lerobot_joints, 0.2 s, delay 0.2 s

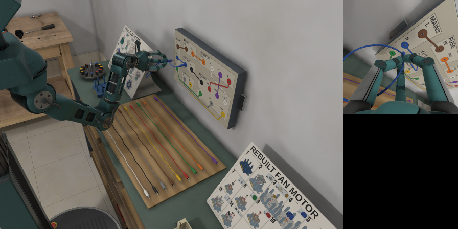R joints -24 36 115 11 -86 77, 656 204 1137, 97 -8 -23, 1 -94 35, 0, tips 0 -3 152, 12 7 151, -6 4 154. Torso joints 624. Base. Camera 119 -835 1766, 38 67 -63, 88 -48 2
{"j1.pos": -23.8, "j2.pos": 36.1, "j3.pos": 115.2, "j4.pos": 11.5, "j5.pos": -85.9, "j6.pos": 76.6, "grip.pos": 0, "thumb_x.pos": 0.0, "thumb_y.pos": -2.8, "thumb_z.pos": 152.1, "index_x.pos": 11.9, "index_y.pos": 6.9, "index_z.pos": 150.7, "middle_x.pos": -6.4, "middle_y.pos": 3.7, "middle_z.pos": 153.6, "t1.pos": 623.8, "forward.pos": 0.0, "left.pos": 0.0, "turn_left.pos": 0.0}

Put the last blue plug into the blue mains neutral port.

{"j1.pos": -20.6, "j2.pos": 34.4, "j3.pos": 113.9, "j4.pos": 18.5, "j5.pos": -80.5, "j6.pos": 69.2, "grip.pos": 0, "thumb_x.pos": 0.0, "thumb_y.pos": 7.7, "thumb_z.pos": 146.1, "index_x.pos": 2.0, "index_y.pos": 0.9, "index_z.pos": 145.7, "middle_x.pos": 10.0, "middle_y.pos": -6.5, "middle_z.pos": 142.6, "t1.pos": 623.9, "forward.pos": 0.1, "left.pos": 0.0, "turn_left.pos": 0.0}
